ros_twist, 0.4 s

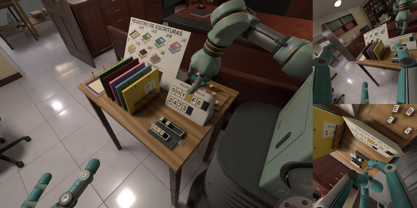R 386 -58 1033, 28 13 -95, -96 13 -26, 27, tips 0 29 102, 15 9 147, -16 9 148. L 434 390 1174, 54 -84 -7, -84 -54 -3, 142, tips 0 82 147, 71 -41 147, -71 -41 147. Camera 211 345 1411, 46 -51 -73, -80 -60 -8

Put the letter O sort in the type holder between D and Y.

right_twist: {linear: {x: 0.101, y: 0.135, z: -0.167}, angular: {x: 0.00, y: 1.15, z: 0.11}}
right_gripper: {position: 0.013}
right_thumb: {thumb_x: 0.000, thumb_y: 0.000, thumb_z: 0.000}
right_index: {index_x: 0.000, index_y: 0.000, index_z: 0.000}
right_middle: {middle_x: 0.000, middle_y: 0.000, middle_z: 0.000}
left_twist: {linear: {x: 0.000, y: -0.001, z: 0.000}, angular: {x: 0.00, y: 0.00, z: 0.00}}
left_gripper: {position: 0.142}
left_thumb: {thumb_x: 0.000, thumb_y: 0.000, thumb_z: 0.000}
left_index: {index_x: 0.000, index_y: 0.000, index_z: 0.000}
left_middle: {middle_x: 0.000, middle_y: 0.000, middle_z: 0.000}
